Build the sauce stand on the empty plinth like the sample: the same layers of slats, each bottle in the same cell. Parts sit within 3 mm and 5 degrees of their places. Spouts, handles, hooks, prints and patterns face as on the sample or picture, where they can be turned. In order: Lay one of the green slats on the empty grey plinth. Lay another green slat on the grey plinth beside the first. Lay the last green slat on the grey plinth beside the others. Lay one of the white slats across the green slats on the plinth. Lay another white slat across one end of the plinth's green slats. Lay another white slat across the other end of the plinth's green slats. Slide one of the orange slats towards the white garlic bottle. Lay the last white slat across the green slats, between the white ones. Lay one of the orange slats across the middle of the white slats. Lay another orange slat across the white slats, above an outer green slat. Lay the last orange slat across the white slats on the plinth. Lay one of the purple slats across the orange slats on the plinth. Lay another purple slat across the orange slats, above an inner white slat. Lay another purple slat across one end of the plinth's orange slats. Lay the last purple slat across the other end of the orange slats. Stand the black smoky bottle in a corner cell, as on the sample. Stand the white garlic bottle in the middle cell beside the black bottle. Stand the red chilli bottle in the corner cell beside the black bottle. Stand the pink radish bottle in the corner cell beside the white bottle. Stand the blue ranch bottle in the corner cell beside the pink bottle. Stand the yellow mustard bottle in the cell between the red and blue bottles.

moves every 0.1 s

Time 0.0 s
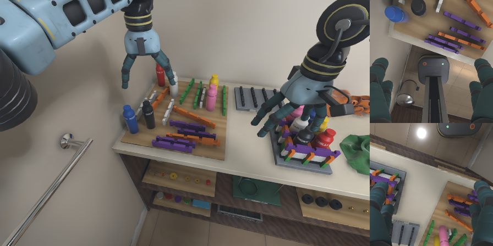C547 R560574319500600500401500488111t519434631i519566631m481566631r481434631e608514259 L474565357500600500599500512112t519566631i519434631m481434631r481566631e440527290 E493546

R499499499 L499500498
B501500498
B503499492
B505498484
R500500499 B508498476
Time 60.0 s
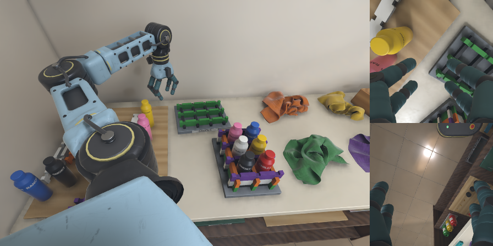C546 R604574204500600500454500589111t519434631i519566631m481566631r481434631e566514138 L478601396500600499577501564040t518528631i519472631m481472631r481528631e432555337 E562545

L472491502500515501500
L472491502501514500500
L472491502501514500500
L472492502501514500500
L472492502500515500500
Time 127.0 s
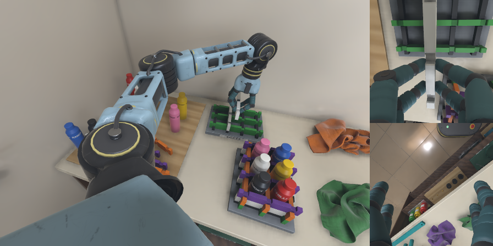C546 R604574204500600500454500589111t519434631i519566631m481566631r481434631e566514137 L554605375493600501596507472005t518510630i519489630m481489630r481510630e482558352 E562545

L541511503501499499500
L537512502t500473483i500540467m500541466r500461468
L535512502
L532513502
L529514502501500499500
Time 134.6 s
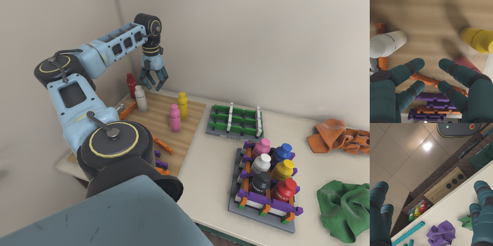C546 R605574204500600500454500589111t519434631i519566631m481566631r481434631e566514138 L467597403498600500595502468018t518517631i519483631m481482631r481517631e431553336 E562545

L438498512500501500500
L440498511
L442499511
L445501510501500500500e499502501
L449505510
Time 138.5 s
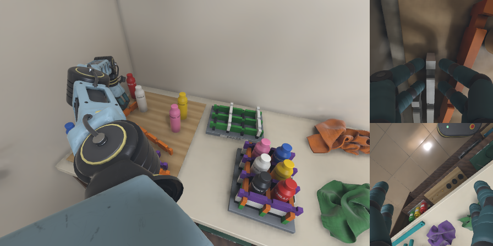C546 R605574204500600500454500589111t519434631i519566631m481566631r481434631e566514138 L420635413500600500594500466018t518517631i519483631m481483631r481517631e439562341 E562545

hold
Lt500495500i500505500m500505500r500496500
Lt500495500i500505500m500505500r500496500
Lt501500500i500501500m500506500r500496500
Lt500499499i500502499m500502499r500499500
Lt500487493i500520490m500519490r500482491
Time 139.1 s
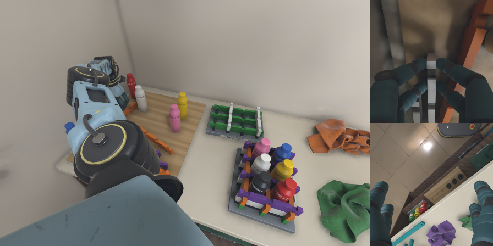C546 R605574204500600500454500589111t519434631i519566631m481566631r481434631e566514138 L420635413500600500594500466010t519513631i519487632m481488632r481513631e439561341 E562545

Lt500475486i500535477m500534477r500466478
Lt500469480i500543465m500542465r500458466
hold
Lt500471482
Lr500460468
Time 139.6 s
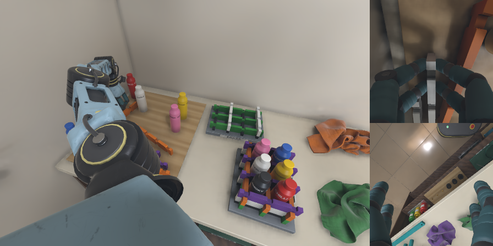C546 R605574204500600500454500589111t519434631i519566631m481566631r481434631e566514138 L420635413500600500594500466005t519510630i519489631m481490631r481511630e439562341 E562545

L500497498
L500492498
L500485499
L500480499
L501476498
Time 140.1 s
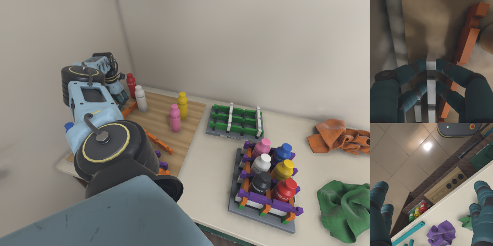C546 R605574204500600500454500589111t519434631i519566631m481566631r481434631e566514138 L420631413500600500594500466005t519510630i519489631m481490631r481511630e437560340 E562545

L501473498
L502470498
L504468499
L505466499
L508464499
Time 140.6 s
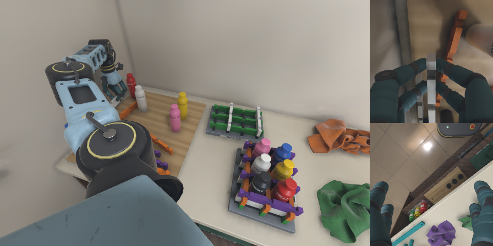C546 R605574204500600500454500589111t519434631i519566631m481566631r481434631e566514138 L421618413500600500594500466005t519510630i519489631m481490631r481511630e434556338 E562545

L511461498
L515460498
L521459498
L529458498
L539460498500499499500e502496501
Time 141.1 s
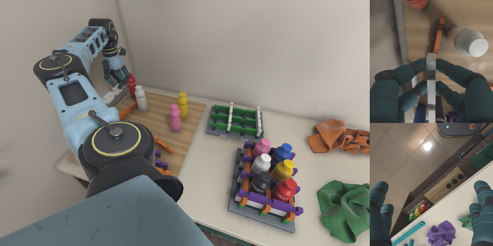C546 R605574204500600500454500589111t519434631i519566631m481566631r481434631e567514138 L430601413500600500594500467005t519510630i519489631m481490631r481511630e432552336 E562545

L550464497e505499505
L558471497
L564480497500499500500
L567488497
L569495497500498500500
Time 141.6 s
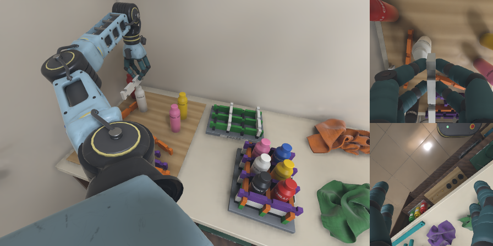C546 R605574204500600500454500589111t519434631i519566631m481566631r481434631e566514138 L455591412500600501595501468005t519510630i519489631m481490631r481511630e435552339 E562545

L569499497t500472483r500460467
L569501497
L568503497499499499500
L568504497
L568505497500499499500
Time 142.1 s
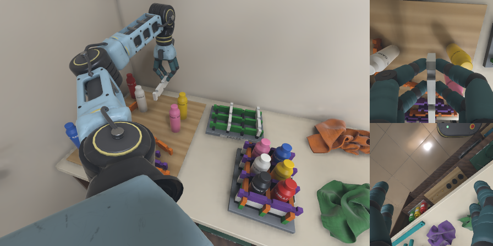C546 R605574204500600500454500589111t519434631i519566631m481566631r481434631e566514138 L485592411500600500595500470005t519510630i519489631m481490631r481511630e446553346 E562545

L568507497
L568509497500499499500
L567511497500498500500
L566513497e547504511
L565516497
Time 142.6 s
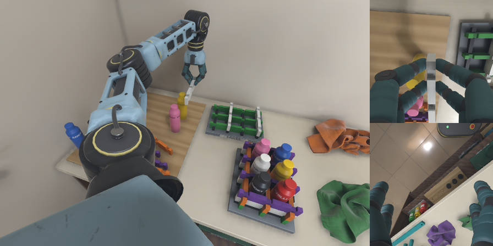C546 R604574204500600500454500589111t519434631i519566631m481566631r481434631e566514137 L513598411499600499596500472005t519510630i519489631m481490631r481511630e464556352 E562545

L562520497501499499500
L558525497
L552531497501499499500
L545537498
L535541498
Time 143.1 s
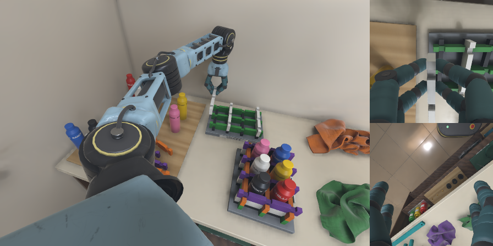C546 R604575204500600500454500589111t519434631i519566631m481566631r481434631e566514137 L536611410500600499596500473005t519510630i519489631m481490631r481511630e485559352 E562545

L523543499
L512538499
L504528499
L500517499
hold
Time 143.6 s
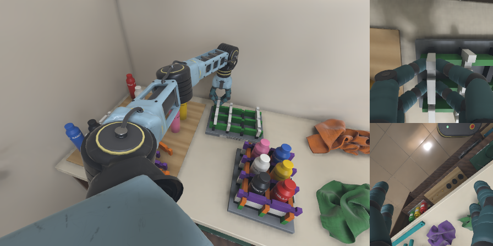C546 R604575204500600500454500589111t519434631i519566631m481566631r481434631e566514137 L541624410500600500596500473005t519510630i519489631m481490631r481511630e493564350 E562545

hold
Li501543464m501542464
hold
Lt500473484
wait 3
L498499498
hold
hold
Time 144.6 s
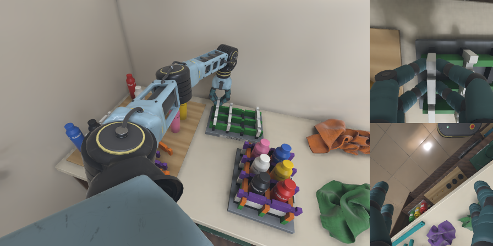C546 R604575204500600500454500589111t519434631i519566631m481566631r481434631e566514137 L541624410500600500596500473005t519510630i519489631m481490631r481511630e492564350 E562545

hold
hold
L500500499500500502500
L500502498500501503500
L500505498500501503500
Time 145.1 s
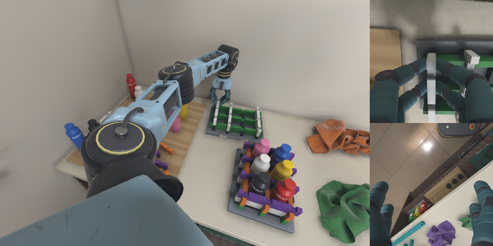C546 R604575204500600500454500589111t519434631i519566631m481566631r481434631e566514137 L541625410498600500596502473005t519510630i519489631m481490631r481511630e494564349 E562545

L500507498500501503500
L499508498
L499509498
L499509499
L499508499
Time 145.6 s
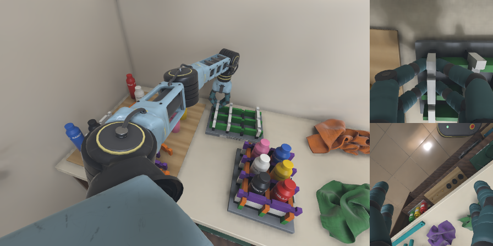C546 R604575204500600500454500589111t519434631i519566631m481566631r481434631e566514137 L541629410496600500596504472005t519510630i519489631m481490631r481511630e498566348 E562545

L499505498
L499502498
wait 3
Lt500486494i501525486m501525486r501476487
Lt500501500i500501500m500501500r500501500
Lt500502500i500498500m500498500r500502500
Lt500504500i500496500m500496500r500504500
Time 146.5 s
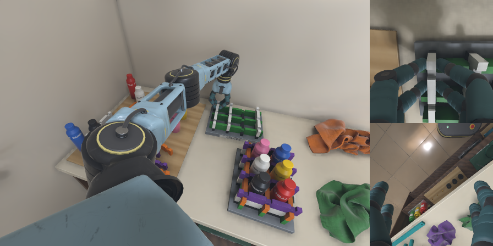C546 R604575204500600500454500589111t519434631i519566631m481566631r481434631e566514138 L541630410496600500596504472009t519512630i519487631m481488631r481513630e498566348 E562545

Lt500504500i500496500m500496500r500504500
Lt500503500r500503500
Lt500502500i500497500m500496500
Lt500502501i500497500r500502501
L499495498t500502501m500497500
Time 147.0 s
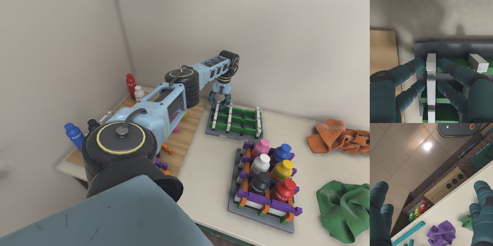C546 R604575204500600500454500589111t519434631i519566631m481566631r481434631e566514137 L541630410496600500596504472018t519517630i519483631m481483631r481517630e498566348 E562545

L499489498
L497478498t500501500r500501500
L494465498t500501500
L488457497500501500500
L481456496
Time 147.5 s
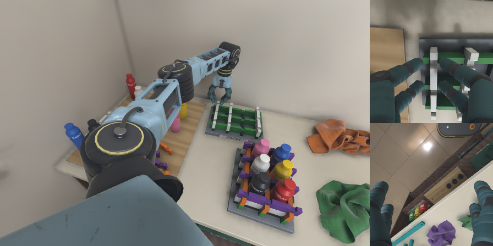C546 R604575204500600500454500589111t519434631i519566631m481566631r481434631e566514137 L540620410496600500596504472021t519519631i519481631m481481631r481518631e493563350 E562545

L474461496
L468466496500502499500
L463471495
L457475494499503500500
L452479493499503500500
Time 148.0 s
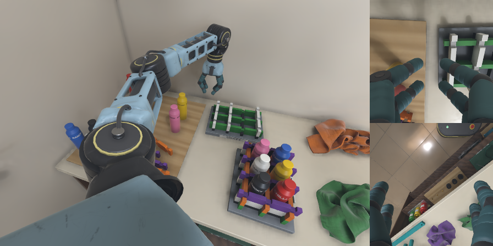C546 R604575204500600500454500589111t519434631i519566631m481566631r481434631e566514137 L526606408497600501595503469021t519519631i519481631m481481631r481519631e475558353 E562545

L447482492499503500500
L443486492499503500500
L440489492499503499500
L438491492499503499500
L435493492499503500500
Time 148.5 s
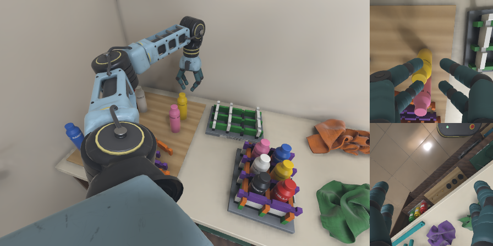C546 R604575204500600500454500589111t519434631i519566631m481566631r481434631e566514137 L503600406498600501594502465021t519519631i519481631m481481631r481519631e453555349 E562545

L433494491499504500500e453493479
L431495491500504500500
L429497490500504499500
L428499490499504499500
L428502490499504500500
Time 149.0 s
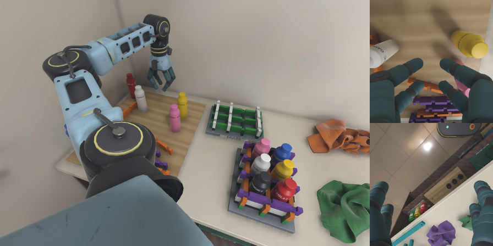C546 R604574204500600500454500589111t519434631i519566631m481566631r481434631e566514138 L474598403499600501591501460021t519519631i519481631m481481631r481519631e434551338 E562545

L428504491499504500500e470495471
L429508491500504500500e473499472
L431512491500504500500
L433518491500503500500
L436525492500503500500
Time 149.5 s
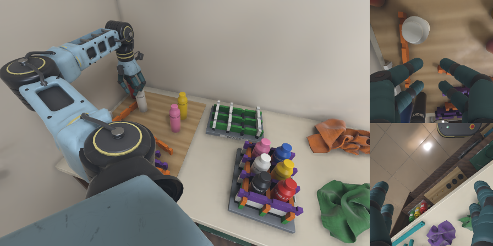C546 R605574204500600500454500589111t519434631i519566631m481566631r481434631e566514138 L444602400500600500589500454021t519519631i519481631m481481631r481519631e423550327 E562545

L442533492500503500500
L451542493500503500500e492510490
L463546494e495515495
L476548496
L488541498
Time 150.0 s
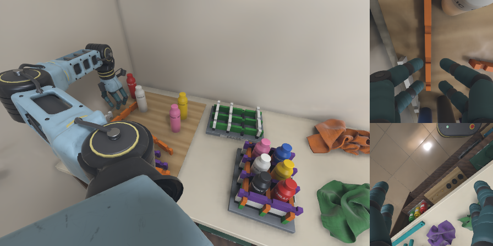C546 R605574204500600500454500589111t519434631i519566631m481566631r481434631e567514138 L425620398500600500587499451021t519519631i519481631m481481631r481519631e420554323 E562545

L495530499
L499518498
L499508498
hold
L500500499
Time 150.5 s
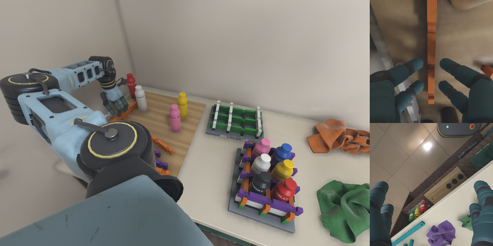C546 R605574204500600500454500589111t519434631i519566631m481566631r481434631e566514138 L423629398500600500587500451021t519519631i519481631m481481631r481519631e420556324 E562545

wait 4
L501499499
hold
hold
hold
L500503499
L499507499
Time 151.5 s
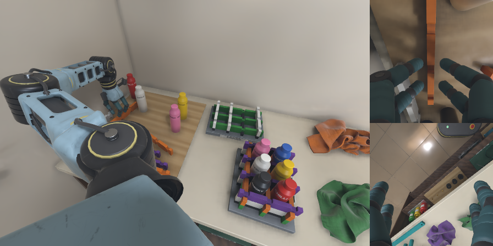C546 R605574204500600500454500589111t519434631i519566631m481566631r481434631e567514138 L424629398500600500587500451021t519519631i519481631m481481631r481519631e420556324 E562545

L499513499
L500516499
L500515499
L500511499
L500506499
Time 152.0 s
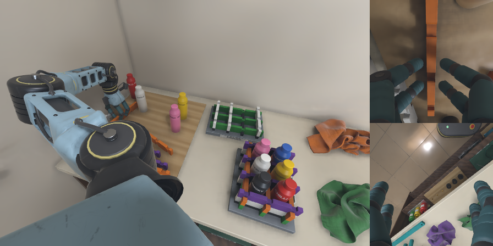C546 R605574204500600500454500589111t519434631i519566631m481566631r481434631e566514138 L424635398500600500587500451021t519519631i519481631m481481631r481519631e421557325 E562545

hold
hold
hold
Lt500495500i500505500m500505500r500495500
hold
Lt500495500i500505500m500505500r500495500
